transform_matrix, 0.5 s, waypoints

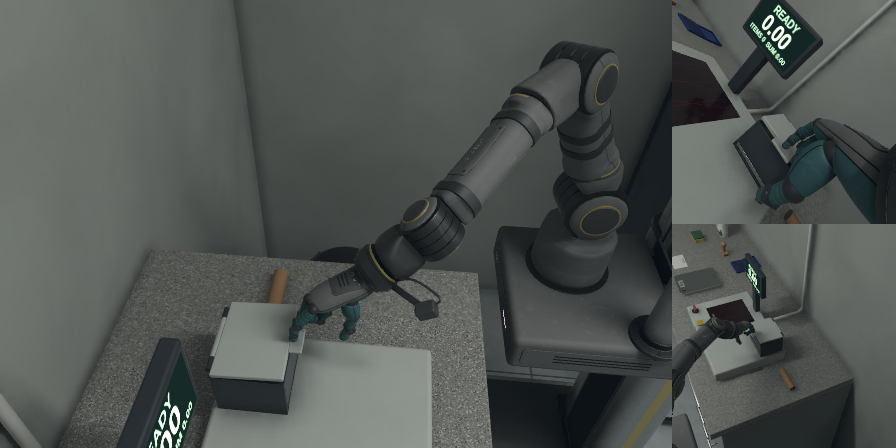R 480 321 144, 23 7 -97, 92 30 24, 40, tips 13 4 104, 13 75 106, 5 36 62. Camera 396 796 802, 9 -72 -68, -99 -11 -1
matrix: -0.313 0.922 0.229 0.480 0.950 0.304 0.075 0.321 -0.001 0.241 -0.970 0.144; gripper: 0.040; thumb: 0.013 0.004 0.104; index: 0.013 0.075 0.106; middle: 0.005 0.036 0.062

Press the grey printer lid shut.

matrix: -0.313 0.923 0.226 0.480 0.950 0.304 0.075 0.321 0.000 0.238 -0.971 0.128; gripper: 0.039; thumb: 0.013 0.003 0.105; index: 0.013 0.074 0.105; middle: 0.005 0.037 0.062
